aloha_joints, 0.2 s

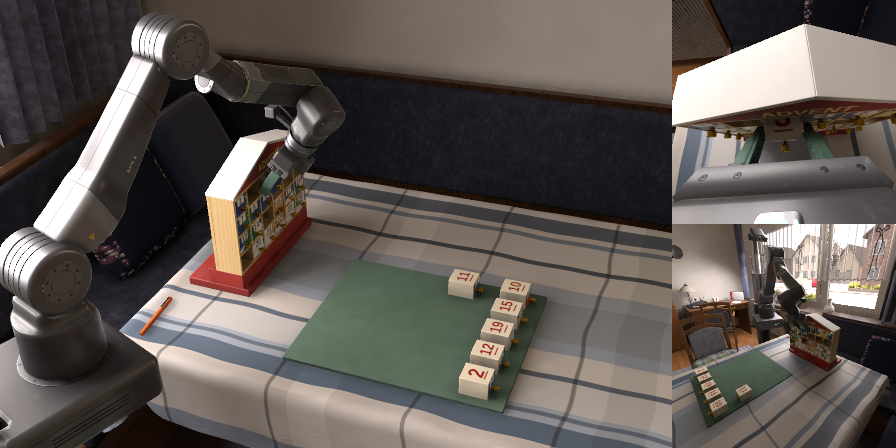R joints -1 54 59 34 82 -119, 637 78 217, -20 54 -82, 94 35 1, 55. Torso joints 499. Base. Camera -463 -1225 1134, 60 61 -52, 69 -72 -5
[-0.017, 0.943, 1.023, 0.585, 1.430, -2.073, 0.50, 0.499, 0.000, 0.000, 0.000]

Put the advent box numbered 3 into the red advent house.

[-0.015, 0.945, 1.017, 0.586, 1.433, -2.073, 0.54, 0.499, 0.000, 0.000, 0.000]
